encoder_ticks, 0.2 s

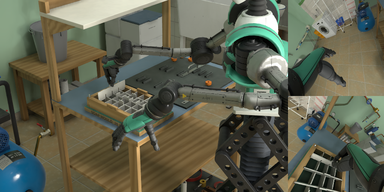R joints 43 18 -33 72 1 -81 60, 627 -231 921, 2 -1 -100, 80 -59 2, 0, tips 15 38 125, 17 51 125, 7 45 65, -10 43 57, -21 41 52. L joints 88 119 -90 129 82 -50 13, 336 449 1069, 0 0 -100, -100 0 0, 96, tips 15 12 123, 21 -106 124, 4 -106 125, -13 -107 122, -28 -104 102. Torso joints 353. Base. Camera 46 1548 1833, 21 -86 -47, -98 -22 -3
2535,2249,1676,2863,2056,1132,2728,0,15,38,125,17,51,125,7,45,65,-10,43,57,-21,41,52,3051,3404,1027,3514,2980,1479,2193,96,15,12,123,21,-106,124,4,-106,125,-13,-107,122,-28,-104,102,353,0,0,2048

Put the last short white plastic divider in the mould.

2521,2252,1678,2863,2054,1158,2735,0,17,47,122,17,48,124,7,44,65,-10,43,57,-21,41,52,3051,3404,1027,3515,2980,1479,2193,96,15,12,123,21,-106,124,4,-106,125,-13,-107,122,-28,-104,102,353,0,0,2048
